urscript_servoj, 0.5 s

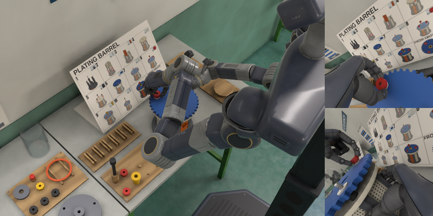R joints 33 23 -45 44 110 -74 -33, 457 -35 85, -39 91 -14, 92 39 0, 87, tips 15 -7 124, 21 94 126, 4 94 126, -13 94 122, -28 91 108. L joints 20 47 -77 97 11 -94 72, 498 41 182, 0 0 -100, -98 -21 0, 25, tips 16 -26 124, 23 -65 125, 6 -66 125, -10 -40 65, -21 -39 59. Torso joints 717. Base. Camera -102 819 1331, 37 -50 -78, -79 -61 2
servoj([0.5815, 0.3958, -0.7898, 0.7656, 1.9118, -1.2877, -0.5739]) # right
rq_move(25) # right
set_thumb([0.015, -0.007, 0.124]) # right
set_index([0.021, 0.094, 0.126]) # right
set_middle([0.004, 0.094, 0.126]) # right
set_ring([-0.013, 0.094, 0.122]) # right
set_little([-0.028, 0.091, 0.108]) # right
servoj([0.3438, 0.8234, -1.3362, 1.6863, 0.1947, -1.6469, 1.2568]) # left
rq_move(189) # left
set_thumb([0.016, -0.026, 0.124]) # left
set_index([0.023, -0.065, 0.125]) # left
set_middle([0.006, -0.066, 0.125]) # left
set_ring([-0.010, -0.040, 0.065]) # left
set_little([-0.021, -0.039, 0.059]) # left
set_torso([0.717])
set_base([0.000, 0.000, 0.0000])

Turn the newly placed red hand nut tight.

servoj([0.5775, 0.3990, -0.7892, 0.7585, 1.9147, -1.2897, -0.5761]) # right
rq_move(64) # right
set_thumb([0.015, 0.022, 0.127]) # right
set_index([0.020, 0.076, 0.126]) # right
set_middle([0.004, 0.087, 0.125]) # right
set_ring([-0.013, 0.089, 0.122]) # right
set_little([-0.028, 0.092, 0.109]) # right
servoj([0.6694, 0.9693, -1.4811, 1.6762, 0.8545, -1.0734, 0.1954]) # left
rq_move(236) # left
set_thumb([0.018, -0.055, 0.114]) # left
set_index([0.021, -0.052, 0.121]) # left
set_middle([0.005, -0.052, 0.120]) # left
set_ring([-0.010, -0.040, 0.061]) # left
set_little([-0.020, -0.039, 0.055]) # left
set_base([0.000, 0.000, -0.0001])
